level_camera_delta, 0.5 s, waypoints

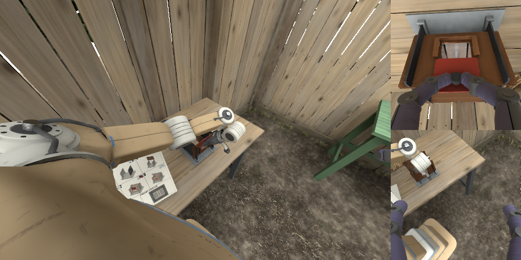R 340 159 100, -9 73 68, 100 8 5, 126, tips 0 -74 146, 0 74 147. L 65 569 460, -37 81 45, -76 1 -65, 9, tips 0 13 145, 0 -12 145. Base. Head 36 46. Camera 713, 0 72 69, 100 0 0

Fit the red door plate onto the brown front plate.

R500500500 L500512500500500500491t500476487i500533480 B500500500
